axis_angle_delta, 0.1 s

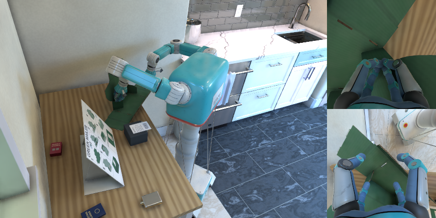R 405 -71 907, 13 3 -99, -19 98 0, 91, tips 0 -53 123, 52 0 124, 0 52 124, -51 0 124. L 486 190 884, 25 19 -95, -9 98 18, 3, tips 0 8 124, 4 0 119, 0 -8 123, -6 0 125. Base. Camera -376 1232 1870, 35 -71 -62, -87 -49 7

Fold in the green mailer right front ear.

right position: -4.3 -2.2 0.5; rotation: -0.18 0.98 0.00 10.0; gripper: 11.0; thumb: 0.0 -0.9 0.0; index: 1.0 0.0 0.0; middle: 0.0 1.0 0.0; ring: -1.1 0.0 0.0
left position: 0.0 0.4 -1.1; rotation: 0.36 0.91 0.21 0.9; gripper: 0.0; thumb: 0.0 -0.8 -0.4; index: -0.5 0.0 -0.1; middle: 0.0 1.0 -0.5; ring: 1.2 0.0 -0.6
base: 0.0 0.0 0.0
